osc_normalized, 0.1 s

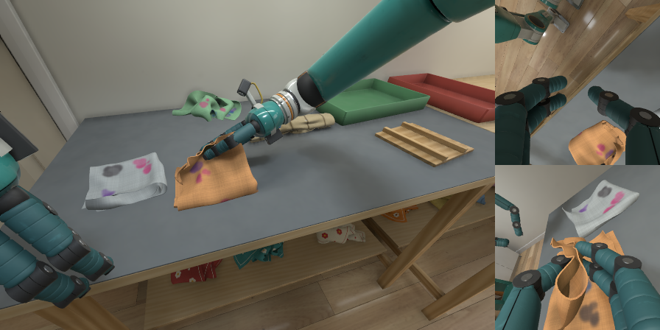R 508 -40 60, -19 91 -36, 85 -3 -53, 0, tips 0 -6 146, 12 6 147, -12 4 148. L 326 106 83, -10 -26 -96, 80 55 -23, 24, tips 0 21 146, 12 -20 147, -12 -20 146. Base. Head -15 38. Camera 192 -22 274, 76 -21 -62, -26 -97 0

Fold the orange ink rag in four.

[0.008, -0.002, 0.000, -0.001, 0.000, -0.009, 0.90, 0.000, -0.029, 0.009, 0.000, 0.021, 0.006, 0.000, 0.024, 0.006, 0.000, 0.000, 0.000, 0.000, 0.000, 0.000, 0.61, 0.000, 0.000, 0.000, 0.000, 0.000, 0.000, 0.000, 0.000, 0.000, 0.000, 0.000, 0.000, 0.000, 0.000]
